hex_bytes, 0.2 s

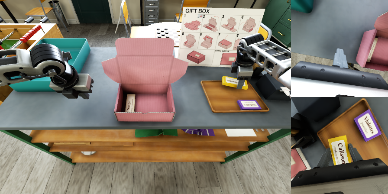R 461 453 453, 32 95 -1, -30 9 -95, 55. L -233 391 315, 0 97 26, 100 0 1, 0. Base. Head 0 52. Camera 1346, 0 78 62, 100 0 0

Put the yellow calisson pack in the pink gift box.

7808BE71B81D7BA6F1973800800800800800800FFF800800800800800
